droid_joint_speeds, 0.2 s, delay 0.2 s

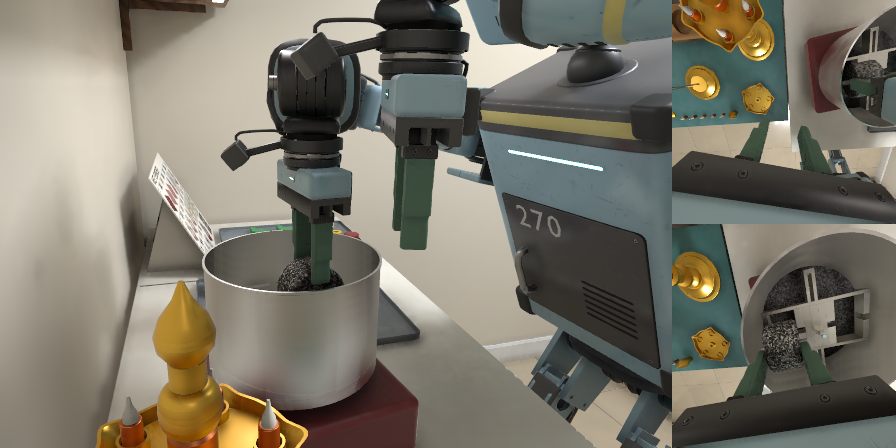R joints 127 8 -91 77 102 -93 66, 522 7 1051, 0 1 -100, 5 -100 -1, 46. L joints 145 35 -100 94 -65 97 -144, 494 177 1147, 0 0 -100, -37 -93 0, 40. Torso joints 430. Base. Camera 699 511 1261, -37 -89 -28, -93 38 2

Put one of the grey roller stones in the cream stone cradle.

[0.00, 0.00, 0.00, 0.00, 0.00, 0.00, 0.00, 0.68, 0.00, 0.00, 0.00, 0.00, 0.00, 0.00, 0.00, 0.63, 0.000, 0.000, 0.000, 0.00]
